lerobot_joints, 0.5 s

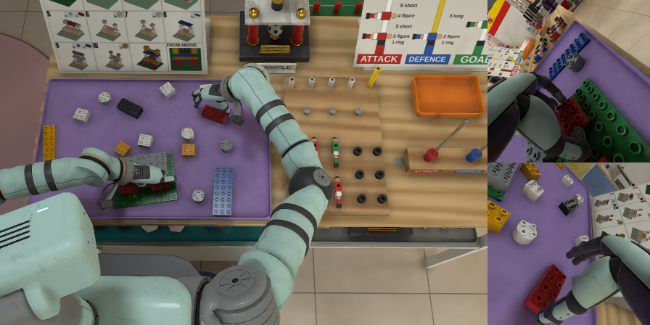R joints 55 39 -46 68 107 -70 -27, 574 -152 856, 0 1 -100, 35 94 1, 76, tips 13 -5 104, 20 84 105, 5 84 105. L joints 48 37 -68 107 68 -49 5, 375 -20 819, 7 -12 -99, -15 98 -13, 26, tips 14 -14 90, 13 -68 91, 5 -37 52. Torso joints 271. Base. Camera 19 -237 1949, 35 0 -94, 1 -100 0
{"right_j1.pos": 55.3, "right_j2.pos": 39.4, "right_j3.pos": -45.9, "right_j4.pos": 68.1, "right_j5.pos": 106.6, "right_j6.pos": -70.1, "right_j7.pos": -27.5, "right_grip.pos": 94, "right_thumb_x.pos": 12.9, "right_thumb_y.pos": -4.6, "right_thumb_z.pos": 104.3, "right_index_x.pos": 19.9, "right_index_y.pos": 84.1, "right_index_z.pos": 105.4, "right_middle_x.pos": 5.2, "right_middle_y.pos": 84.0, "right_middle_z.pos": 105.2, "left_j1.pos": 48.4, "left_j2.pos": 37.3, "left_j3.pos": -68.1, "left_j4.pos": 107.3, "left_j5.pos": 68.1, "left_j6.pos": -48.7, "left_j7.pos": 4.9, "left_grip.pos": 33, "left_thumb_x.pos": 14.0, "left_thumb_y.pos": -13.5, "left_thumb_z.pos": 90.2, "left_index_x.pos": 13.4, "left_index_y.pos": -67.8, "left_index_z.pos": 91.2, "left_middle_x.pos": 5.1, "left_middle_y.pos": -37.4, "left_middle_z.pos": 52.3, "t1.pos": 271.2, "forward.pos": 0.0, "left.pos": 0.0, "turn_left.pos": 0.0}

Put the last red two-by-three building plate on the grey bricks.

{"right_j1.pos": 55.4, "right_j2.pos": 39.2, "right_j3.pos": -45.8, "right_j4.pos": 67.6, "right_j5.pos": 106.7, "right_j6.pos": -70.2, "right_j7.pos": -27.7, "right_grip.pos": 94, "right_thumb_x.pos": 12.9, "right_thumb_y.pos": -4.8, "right_thumb_z.pos": 104.3, "right_index_x.pos": 19.9, "right_index_y.pos": 84.0, "right_index_z.pos": 105.5, "right_middle_x.pos": 5.4, "right_middle_y.pos": 84.2, "right_middle_z.pos": 105.0, "left_j1.pos": 48.2, "left_j2.pos": 36.8, "left_j3.pos": -68.4, "left_j4.pos": 105.8, "left_j5.pos": 68.3, "left_j6.pos": -47.7, "left_j7.pos": 3.5, "left_grip.pos": 14, "left_thumb_x.pos": 14.0, "left_thumb_y.pos": -17.6, "left_thumb_z.pos": 89.7, "left_index_x.pos": 13.3, "left_index_y.pos": -62.4, "left_index_z.pos": 90.0, "left_middle_x.pos": 5.1, "left_middle_y.pos": -37.5, "left_middle_z.pos": 52.2, "t1.pos": 271.1, "forward.pos": 0.1, "left.pos": -0.1, "turn_left.pos": 0.0}
